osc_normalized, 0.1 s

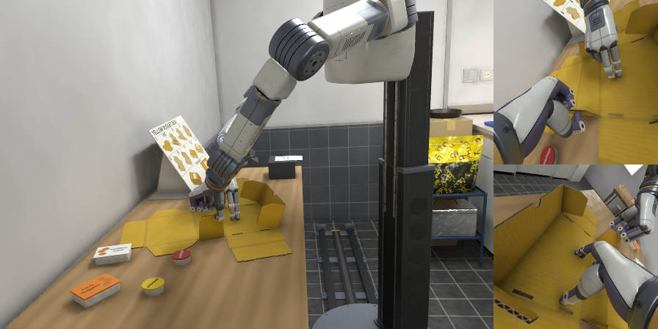R 475 -34 815, 1 1 -100, 2 100 1, 95, tips 15 -9 124, 24 101 126, 7 100 124, -10 41 65, -21 40 59. L 554 124 861, 0 -11 -99, -48 87 -9, 0, tips 17 -26 106, 20 -35 72, 6 -43 75, -10 -40 66, -21 -39 59. Base. Camera 633 1199 1275, -17 -96 -24, -98 19 -7

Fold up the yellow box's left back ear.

[0.000, 0.000, 0.000, 0.000, 0.000, 0.000, -0.92, 0.000, 0.000, 0.000, 0.000, 0.000, 0.000, 0.000, 0.000, 0.000, 0.000, 0.000, 0.000, 0.000, 0.000, 0.000, -0.002, -0.077, -0.036, 0.013, -0.009, 0.000, 1.00, 0.000, 0.000, 0.000, 0.000, 0.000, 0.000, 0.000, 0.000, 0.000, 0.000, 0.000, 0.000, 0.000, 0.000, 0.000, 0.000, 0.000, 0.000]
